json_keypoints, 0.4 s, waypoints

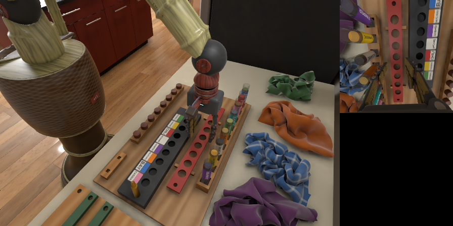R 707 -112 75, 0 0 -100, -98 21 0, 54. Camera 759 -543 595, -25 67 -70, 95 31 -4
{"arm": {"points": [706.9, -111.2, 194.6, 743.4, -119.4, 74.7, 671.0, -103.9, 74.4]}}

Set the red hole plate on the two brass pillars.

{"arm": {"points": [706.3, -108.3, 164.6, 742.9, -116.6, 44.8, 670.5, -101.1, 44.5]}}
